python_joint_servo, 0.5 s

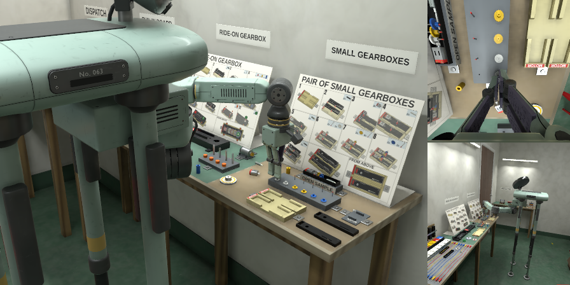R joints -64 97 84 119 81 92 35, 644 31 46, 0 0 -100, -100 1 0, 0. Torso joints 609. Base. Camera -285 -774 628, 60 71 -37, 76 -65 -1
arm.servo_j([-1.125, 1.690, 1.465, 2.082, 1.415, 1.604, 0.616])
arm.gripper.move(0.000)
torso.move(0.609)
base.move(0.000, 0.000, 0.000)

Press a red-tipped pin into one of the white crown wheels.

arm.servo_j([-1.060, 1.762, 1.474, 2.071, 1.415, 1.657, 0.565])
